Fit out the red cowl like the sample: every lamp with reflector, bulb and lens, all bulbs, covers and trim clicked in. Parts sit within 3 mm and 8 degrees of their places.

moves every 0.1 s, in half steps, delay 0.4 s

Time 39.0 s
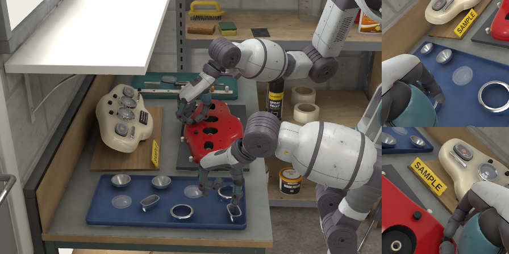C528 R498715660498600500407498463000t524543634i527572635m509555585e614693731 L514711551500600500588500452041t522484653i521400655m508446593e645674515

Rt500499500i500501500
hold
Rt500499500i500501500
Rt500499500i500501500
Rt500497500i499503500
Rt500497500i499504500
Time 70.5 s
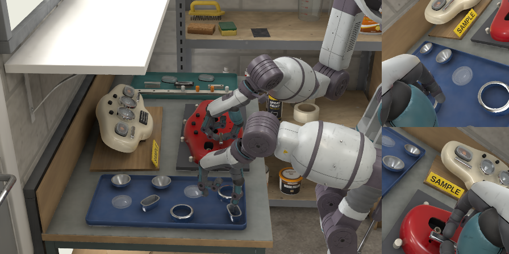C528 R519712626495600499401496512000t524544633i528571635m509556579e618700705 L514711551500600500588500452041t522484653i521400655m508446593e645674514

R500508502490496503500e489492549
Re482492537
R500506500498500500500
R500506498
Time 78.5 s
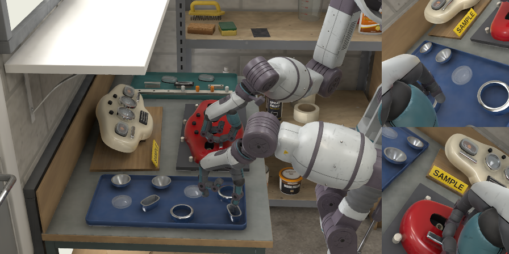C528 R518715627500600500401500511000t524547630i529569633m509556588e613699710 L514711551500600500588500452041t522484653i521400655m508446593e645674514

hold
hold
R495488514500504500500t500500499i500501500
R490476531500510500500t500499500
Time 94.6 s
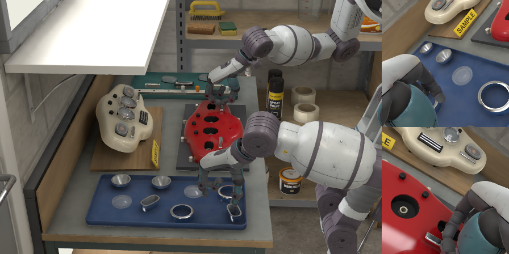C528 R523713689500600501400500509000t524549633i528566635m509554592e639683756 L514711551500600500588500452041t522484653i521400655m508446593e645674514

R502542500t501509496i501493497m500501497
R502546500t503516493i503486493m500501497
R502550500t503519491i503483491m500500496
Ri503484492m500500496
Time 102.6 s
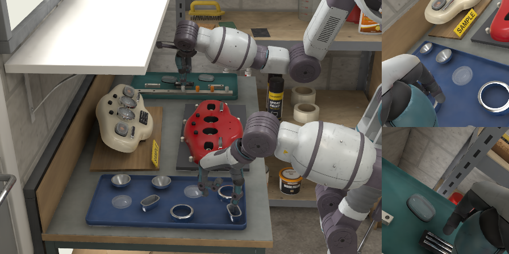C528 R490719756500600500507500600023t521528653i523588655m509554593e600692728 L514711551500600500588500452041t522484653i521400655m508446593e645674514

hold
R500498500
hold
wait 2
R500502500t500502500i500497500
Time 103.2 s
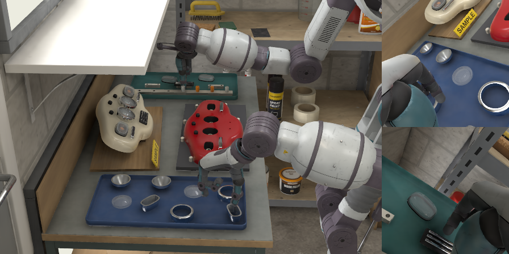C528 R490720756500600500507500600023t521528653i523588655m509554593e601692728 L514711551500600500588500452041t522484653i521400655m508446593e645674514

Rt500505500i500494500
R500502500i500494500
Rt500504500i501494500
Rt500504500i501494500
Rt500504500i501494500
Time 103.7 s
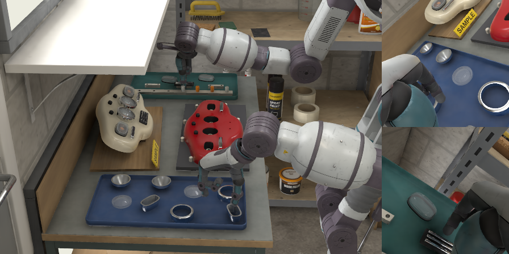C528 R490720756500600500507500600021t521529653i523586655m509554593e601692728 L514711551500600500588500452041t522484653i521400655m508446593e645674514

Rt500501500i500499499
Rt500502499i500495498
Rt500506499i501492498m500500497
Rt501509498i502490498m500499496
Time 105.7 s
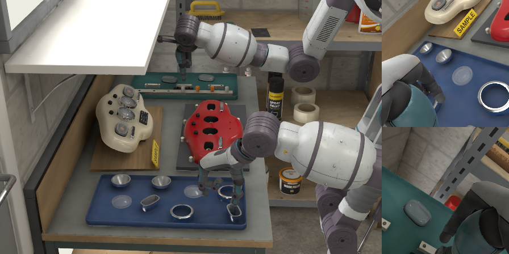C528 R490713756500600500507500600000t522542653i524570655m509554592e599691729 L514711551500600500588500452041t522484653i521400655m508446593e645674514

R500504498t500488500i498514500
Rt500489500i498512500
Rt500489500i499511500
hold
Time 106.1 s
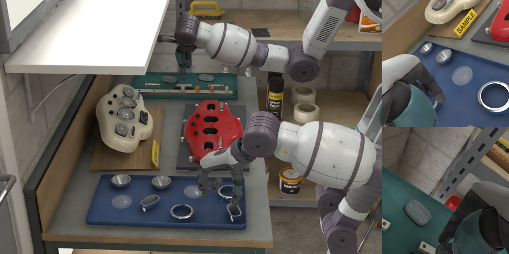C528 R490713756500600500507500600000t521543653i524572655m509554593e599691729 L514711551500600500588500452041t522484653i521400655m508446593e645674514

hold
hold
hold
R504500498500492500500t500506500i500494500
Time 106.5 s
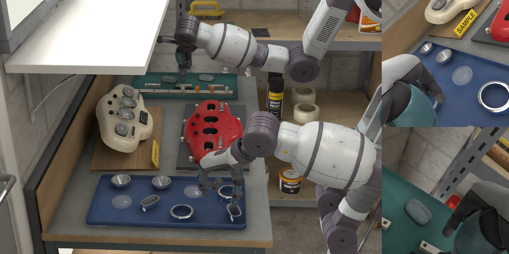C528 R490713756500600500507500600019t521531653i523586655m509555593e599691729 L514711551500600500588500452041t522484653i521400655m508446593e645674514

R508496497500484500500t500507500i500493500
R514492493500474500500
R519490491500468500500t500504499i501495499m500500499
R523490491500464500500t500501500i500499500
R523490491498462500500
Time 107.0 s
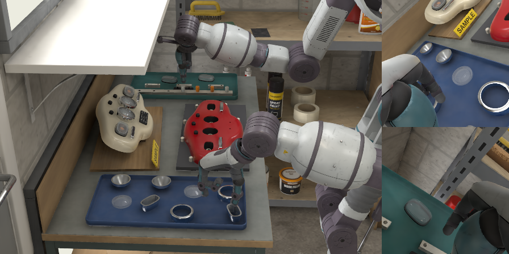C528 R491713756500600500503500600018t521531653i523585655m509555593e602692730 L514711551500600500588500452041t522484653i521400655m508446593e645674514

R521490491498460500500i500501500e553492546
R521490491498460500500m500500501e553488548
R523492489500462500500e553486544
R523492489500462502500e553484542
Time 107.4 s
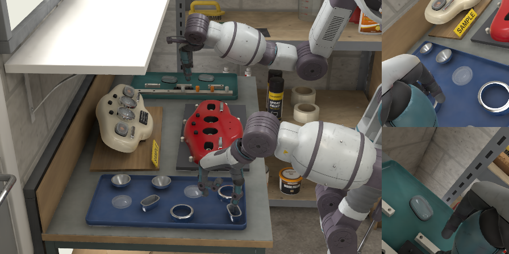C528 R494712754500600501483499599011t522536653i523580655m509555593e609692735 L514711551500600500588500452041t522484653i521400655m508446593e645674514

R523496491498462500500
R523496491498460500500
R523496491498460500500
R523498489498462500500
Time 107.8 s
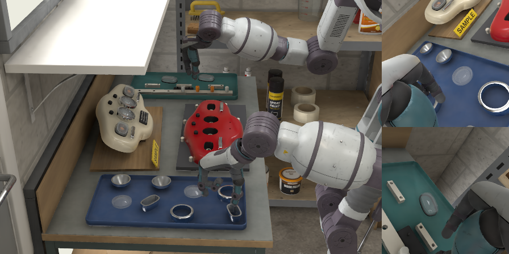C528 R499709752500600501453499588012t521535653i523581655m509555593e622688746 L514711551500600500588500452041t522484653i521400655m508446593e645674514

R523498489498462500500
R523500489498462502500
R523502491498462500500
R522502493498462500500e540458555
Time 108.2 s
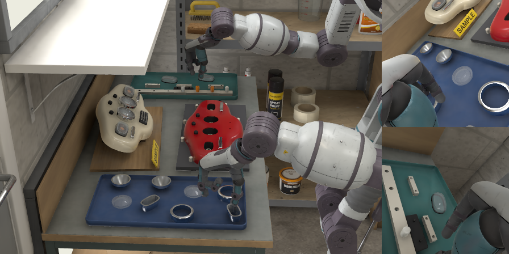C528 R504708750501600501430500571012t521535653i523581655m509555593e633684755 L514711551500600500588500452041t522484653i521400655m508446593e645674514

R522502493498462500500
R523504491498460500500
R525504490498460500500
R525506490498462500500
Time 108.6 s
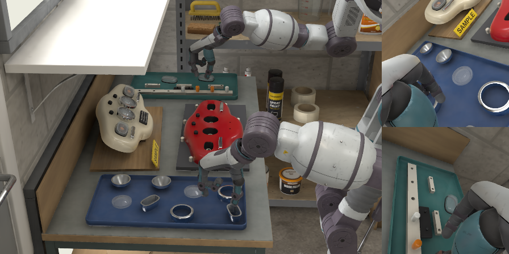C528 R508708747500600501413500549012t521535653i523581655m509555593e642677765 L514711551500600500588500452041t522484653i521400655m508446593e645674514

R523508491498464500500
R520508493498466500500
R516506495498472500500
R510504497498480500500
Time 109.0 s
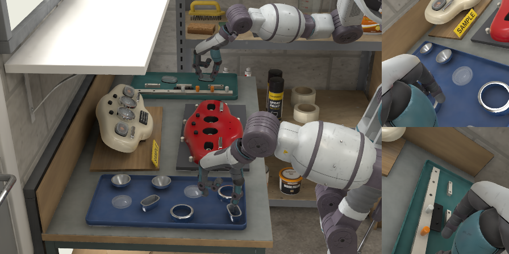C528 R513709745500600501403500526012t521535653i523581655m509555593e647669773 L514711551500600500588500452041t522484653i521400655m508446593e645674514

R506502498
R502502500
R500500500500500500500
hold
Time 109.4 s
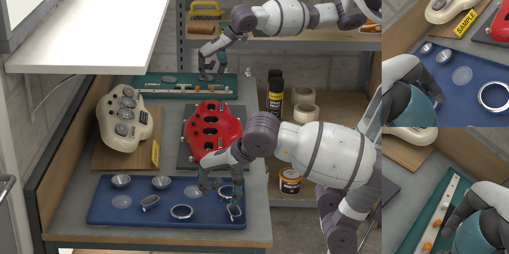C528 R517710743500600501400500502012t521535653i523581655m509555593e651660782 L514711551500600500588500452041t522484653i521400655m508446593e645674514

R500502498
R497506490
R495512482500500502500
R495520484
R499526488
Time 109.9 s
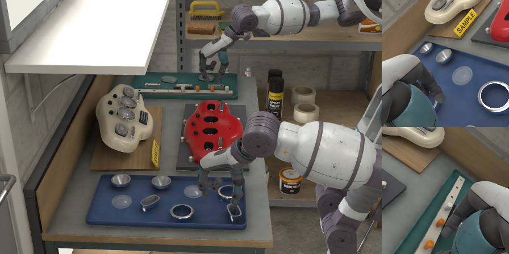C528 R518711743500600501400500497012t521535653i523581655m509555593e652658783 L514711551500600500588500452041t522484653i521400655m508446593e645674514

R498526494
R500522498
R500514502
hold
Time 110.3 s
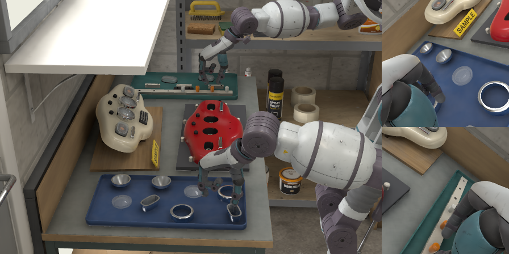C528 R517713740500600501400500497012t521535653i523581655m509555593e651661781 L514711551500600500588500452041t522484653i521400655m508446593e645674514

hold
hold
hold
Rt500502500i500498500
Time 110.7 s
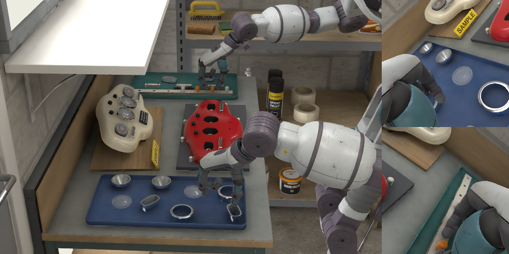C528 R517718740499600500400499497012t521535653i523581655m509555593e651662779 L514711551500600500588500452041t522484653i521400655m508446593e645674514

Rt500506500i500495500
hold
Rt500505500i501495500
Rt500505500i501495500
Rt500505500i501495500
Rt500502499i500498499
Rt500506498i500494498m500500498
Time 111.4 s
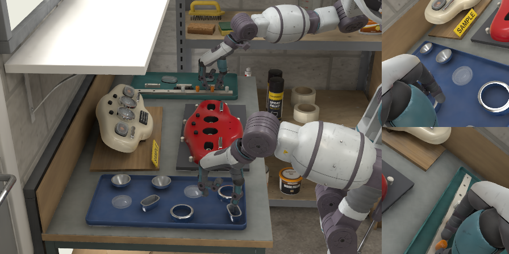C528 R517718740499600500400499497005t522540653i524577655m509555593e652662779 L514711551500600500588500452041t522484653i521400655m508446593e645674514

Rt501510496i502490496m500499496
Rt501512496i502489496
Ri502489497m500500496
R500496500m500500496
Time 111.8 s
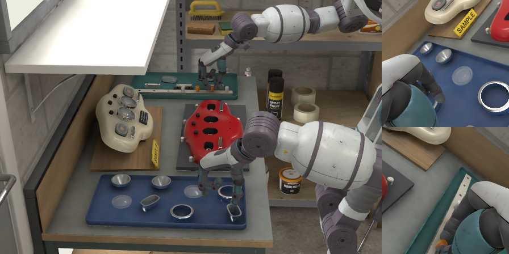C528 R517717740499600500400499497001t522543654i524574655m509555593e652662779 L514711551500600500588500452041t522484653i521400655m508446593e645674514

R500492500m500500496
R500486500m500500496
R500480500
R500476500m500500496
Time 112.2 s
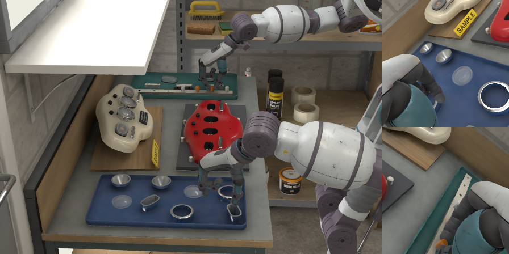C528 R517718740499600500400499497000t522544653i524573654m509554589e652662779 L514711551500600500588500452041t522484653i521400655m508446593e645674514

R500476500
R500482500m500500496
R500488500
R500494500m500501498
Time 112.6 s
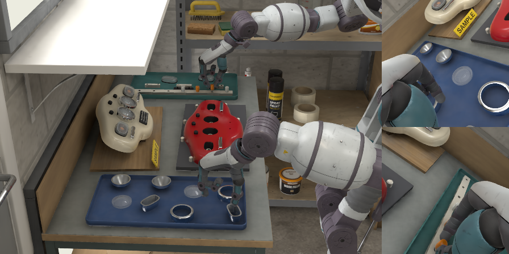C528 R517715740499600500400499497000t521544653i524573655m509554584e651662780 L514711551500600500588500452041t522484653i521400655m508446593e645674514

hold
hold
hold
R499494482500492500500
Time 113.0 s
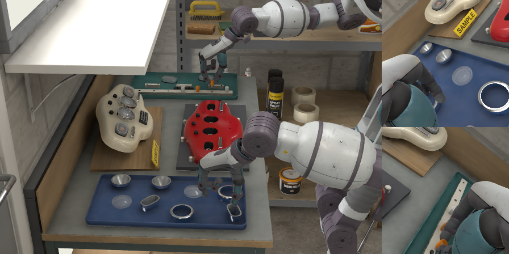C528 R517711740499600501400499497000t521544653i524573655m509554580e651660781 L514711551500600500588500452041t522484653i521400655m508446593e645674514

R497486462500484500500
R494476433500476500500
R494472411500470500500
R493472397500470500500
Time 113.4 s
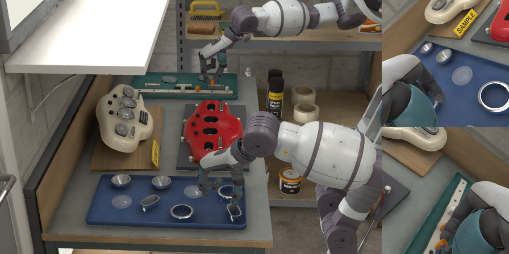C528 R517711739499600500400499497000t521544653i524573655m509555579e651660782 L514711551500600500588500452041t522484653i521400655m508446593e645674514

R493476395500470498500
R492482403498466498500
R494488413498464500500
R494492415498462500500
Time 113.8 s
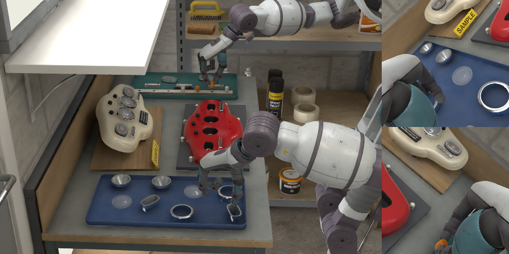C528 R516705722499600501403499476000t521544653i524573655m509555579e641661783 L514711551500600500588500452041t522484653i521400655m508446593e645674514

R494496411498462500500
R492498405498462500500
R493500397498462498500t502511497i501489496m500501500
R493498393498460498500
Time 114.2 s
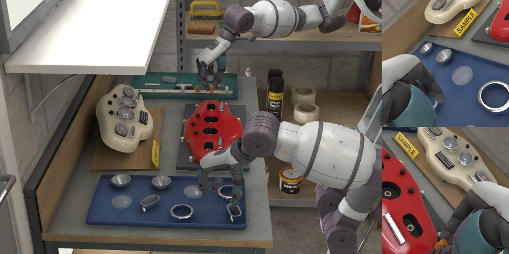C528 R514702702500600501412500453000t521544653i524573655m509555579e629664780 L514711551500600500588499452041t522484653i521400655m508446593e645674514

R493498393498460500500
R493500393498462500500
R493500393498462500500
R493498393498462500500e424526435
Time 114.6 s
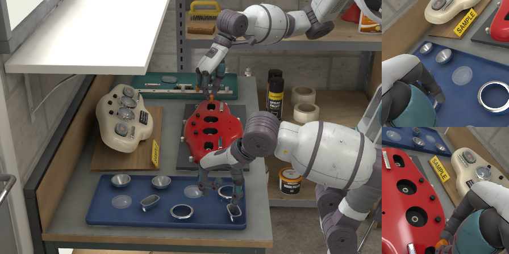C528 R513702684500600501426501433000t522544653i524573655m509556579e618667776 L514711551500600500588499452041t522484653i521400655m508446593e645674514

R493498395498462500500e426522431
R494500405498462498500
R494500413498464500500
R494510409500466500500
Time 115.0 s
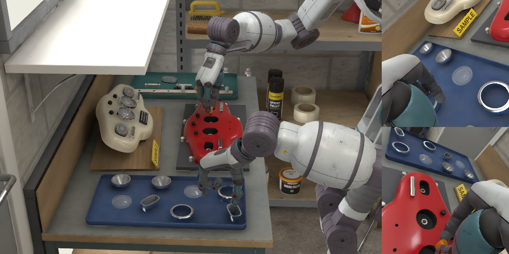C528 R512702662499600501448501415000t522544653i524572655m509556579e602673765 L514711551500600500588499452041t522484653i521400655m508446593e645674514

R494514401500468500500
R494516409500470498500
R495516427498474500500
R497522456498484500500
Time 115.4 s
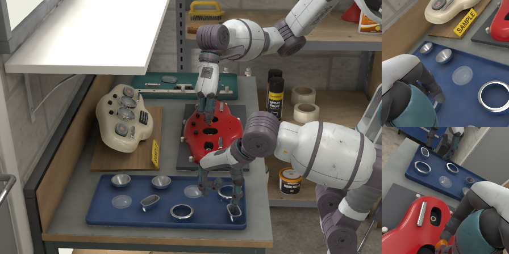C528 R510702642499600501473500404000t522544653i524572655m509556579e587676752 L514711551500600500588499452041t522484653i521400655m508446593e645674514

R499526480
R500518496
hold
hold
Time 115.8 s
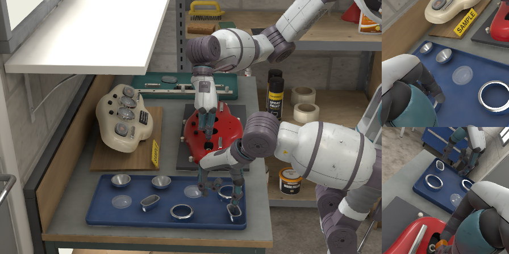C528 R509707624500600501494501400000t522544653i524573655m509556579e574677736 L514711551500600500588500452041t522484653i521400655m508446593e645674514

hold
R498508502
R498514502
R500514502
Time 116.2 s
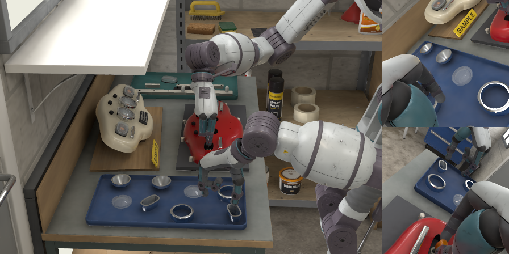C528 R509709623500600500494500400000t522544653i524573655m509556579e574678736 L514711551500600500588500452041t522484653i521400655m508446593e645674514

R500508500
R500508500
R500510498
R500508500
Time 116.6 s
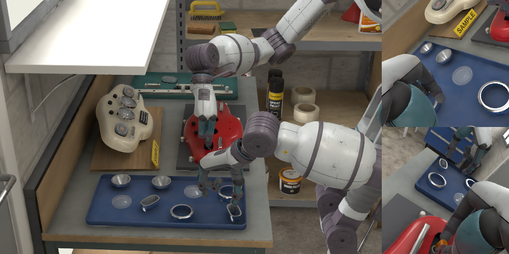C528 R509711623500600500494500400000t522544653i524573655m509556579e575678736 L514711551500600500588500452041t522484653i521400655m508446593e645674514

hold
hold
hold
R500498500t501505499i501495499
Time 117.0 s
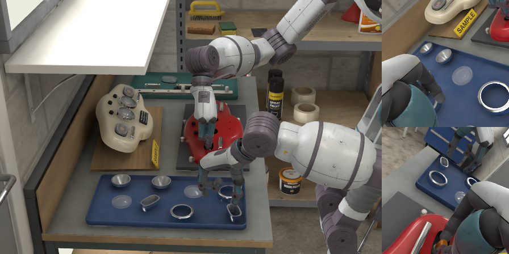C528 R509713623500600500494500400000t522544653i524572655m509556579e575679736 L514711551500600500588500452041t522484653i521400655m508446593e645674514

Rt501500500i500499500
R500496500t500499500i500501500
hold
Rt500499500i500501500
R500496500i500501500
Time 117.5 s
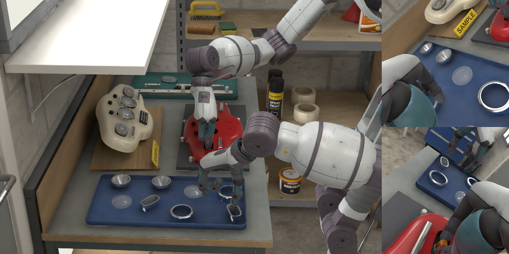C528 R509713623500600500494500400001t522543653i524573655m509556579e575679736 L514711551500600500588500452041t522484653i521400655m508446593e645674514

R500490500t500499500i500502500
R500482500
R500478500t500499500m500499502
R498476500m500501505
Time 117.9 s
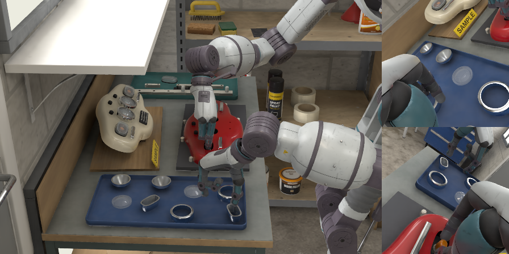C528 R509712623500600500494500400004t522541653i524575655m509556579e575679736 L514711551500600500588500452041t522484653i521400655m508446593e645674514

R488478503t500499500m500500506
R482484507m500497507
R486492505m499498507
R494498502m499500506
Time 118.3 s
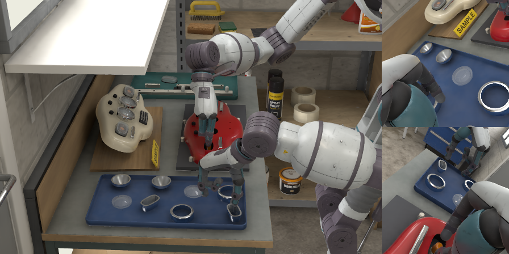C528 R509708623500600500494500400005t522540653i524576655m509555580e574678736 L514711551500600500588500452041t522484653i521400655m508446593e645674514

hold
Rm500500503
R500500502t499498500i499502500
R499498518500504502500t499496500i499504500
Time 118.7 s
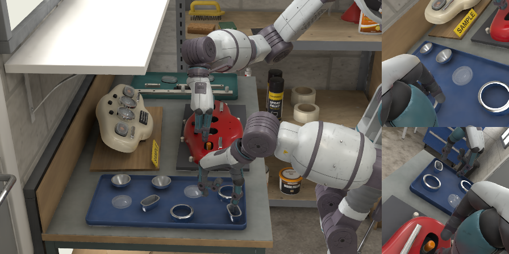C528 R506706624500600500494500400005t522540653i524576655m509554589e572676736 L514711551500600500588500452041t522484653i521400655m508446593e645674514

R499496540500508502500
R497496568500512500500t500498500
R496492588500514500500
R495492604500516500500e548486569
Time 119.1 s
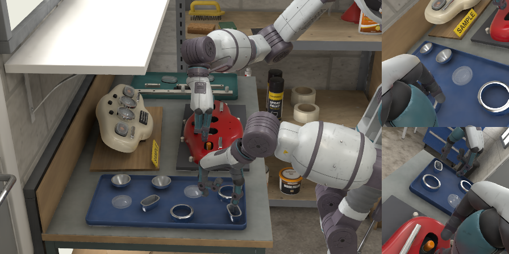C528 R506705625500600500494500400007t521539653i524577655m508554593e572676736 L514711551500600500588500452041t522484654i521400655m508446593e645674514

R497492606500516500500
R497494606500518498500
R495492606500518500500
R493494608500518500500
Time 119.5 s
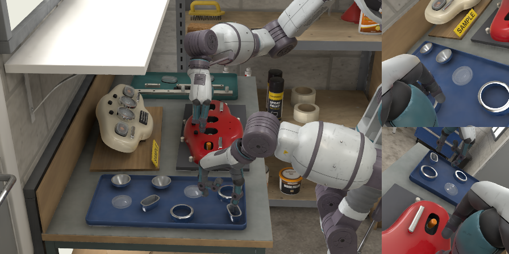C528 R505704643499600500483500401011t521536653i523580655m508554593e580674750 L514711551500600500588500452041t522484653i521400655m508446593e645674514

R495496608500518500500
R495498608502518498500
R495500606502518500500
R495500606500518500500
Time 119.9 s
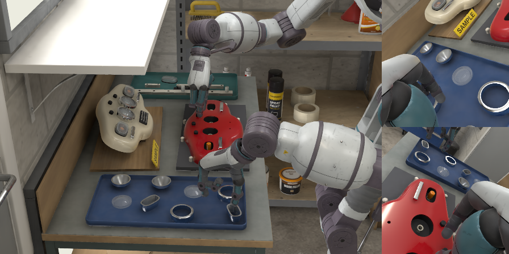C528 R505702662499600500472500404011t521536653i523580655m508554593e588670761 L514711551500600500588500452041t522484653i521400655m508446593e645674514

R495502606500518500500
R495506608500518500500
R495508608500520500500e551466541
R495512606500520500500
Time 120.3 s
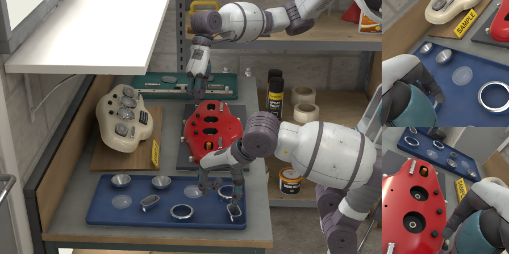C528 R503702685499600500460500409011t521536653i523580655m508554593e599663775 L514711551500600500588500452041t522484653i521400655m508446593e645674514

R495514604502518500500
R495518606502516500500
R495522606502516500500
R495526602500516500500
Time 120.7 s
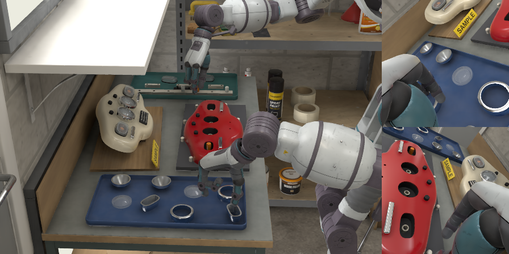C528 R502703707499600500447499415011t521536653i523580655m508554593e610655785 L514711551500600500588500452041t522484653i521400655m508446593e645674514

R496524592500516500500
R497520570502512500500
R499514548502508500500
R498508524
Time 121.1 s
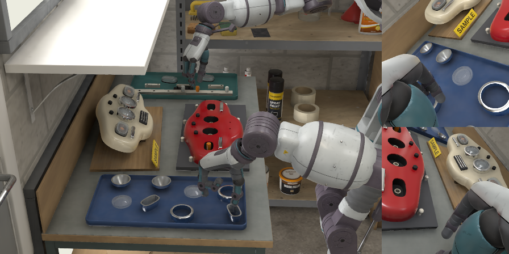C528 R501707729499600500437500422011t521536653i523580655m508554593e619648792 L514711551500600500588500452041t522484653i521400655m508446593e645674514

hold
hold
hold
hold
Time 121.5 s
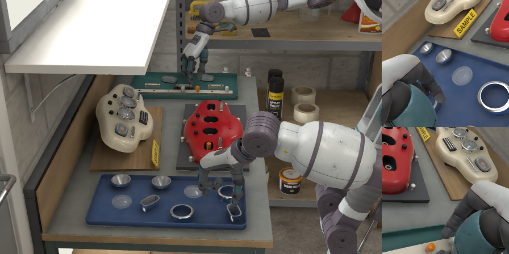C528 R501711743500600500431500427011t521536653i523580655m508554593e623644795 L514711551500600500588500452041t522484653i521400655m508446593e645674514

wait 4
R505504490500502500500
R511512483
R511520485
R507526490
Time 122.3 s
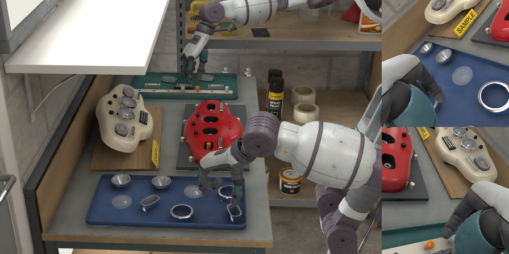C528 R501711743500600501431500427011t521536653i523580655m508554593e624644795 L514711551500600500588500452041t522484653i521400655m508446593e645674514

R502526496
R500524498
R500514500
hold
